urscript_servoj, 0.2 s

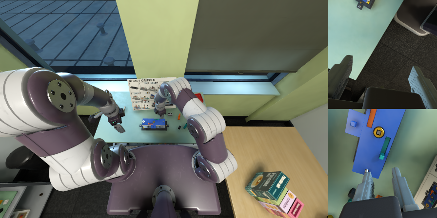R joints -30 45 31 75 1 28 -90, 435 28 145, -1 1 -100, 87 49 0, 32. L joints 15 -7 20 135 0 33 -85, 275 246 348, 0 0 -100, -94 -33 0, 94. Torso joints 834. Base. Head 0 58. Camera 11 2 916, 53 0 -85, 0 -100 0
servoj([-0.5188, 0.7894, 0.5496, 1.3140, 0.0200, 0.4918, -1.5780]) # right
rq_move(168) # right
servoj([0.2540, -0.1286, 0.3447, 2.3599, -0.0003, 0.5689, -1.4834]) # left
rq_move(0) # left
set_torso([0.834])
set_base([0.000, 0.000, 0.0000])
set_head([0.0013, 1.0068])

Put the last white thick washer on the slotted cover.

servoj([-0.4017, 0.7959, 0.5607, 1.3175, 0.0061, 0.4689, -1.4292]) # right
servoj([0.2537, -0.1296, 0.3446, 2.3607, -0.0016, 0.5690, -1.4820]) # left
set_base([0.000, 0.000, -0.0001])
